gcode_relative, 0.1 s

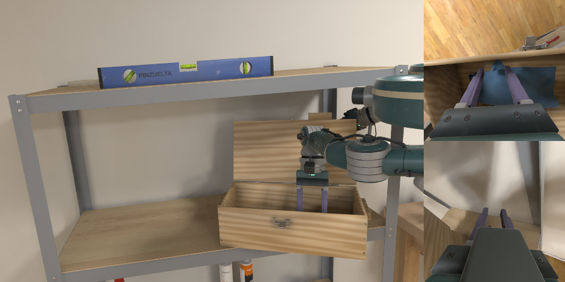R 505 -251 235, 91 -6 -40, -29 -79 -54, 29. L 408 146 77, -7 23 -97, 94 35 1, 48. Camera 121 933 510, 59 -77 -23, -80 -60 -7

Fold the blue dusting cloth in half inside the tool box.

T2 G91 G1 X1.5 Y1.7 Z-3.0 A0.8 B0.3 C-0.2 S46.3
